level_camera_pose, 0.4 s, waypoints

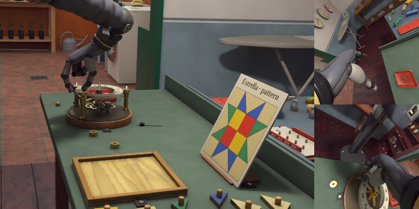R -201 315 1217, -1 100 0, -99 -1 13, 18, tips 11 37 120, 23 70 125, 6 70 125, -10 40 66, -21 39 60. L -179 119 1622, 0 100 0, -83 0 -56, 96, tips 15 12 123, 21 -106 124, 4 -106 125, -13 -107 122, -28 -104 102. Base. Camera 1230, 1 28 96, 100 -5 0
R450579554499600500401499513018t500500500i500500500m500500500r500500500l500500500 L455530655500600500417500444096t500500500i500500500m500500500r500500500l500500500 B500500500

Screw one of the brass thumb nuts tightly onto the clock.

R446580554500600500406500533063t500455502 L456530656500600500417500444096
